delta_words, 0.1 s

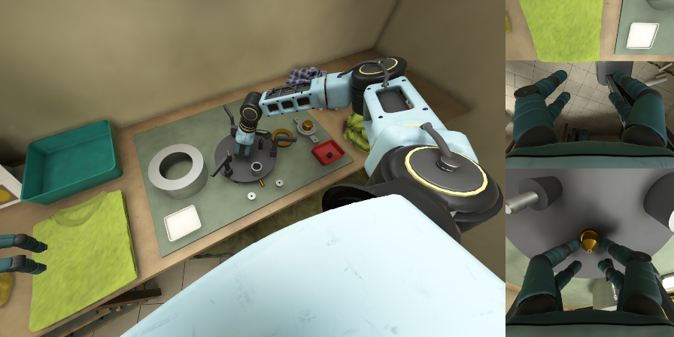R -46 591 441, -22 98 1, -7 0 -100, 25, tips 18 -21 131, 19 21 131, -19 21 131, -19 -21 131. L -407 352 12, 2 100 1, 89 -3 46, 62, tips 19 39 131, 19 -39 131, -19 -39 131, -19 39 131. Base. Head -34 59. Camera 665, 0 86 51, 100 0 0

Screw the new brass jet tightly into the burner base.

R right 2 near 11 ccw 37 close 1t500500500i500501500m500500500r500501500 L right 0 open 1t500500500i500500500m500500500r500500500 B500500500
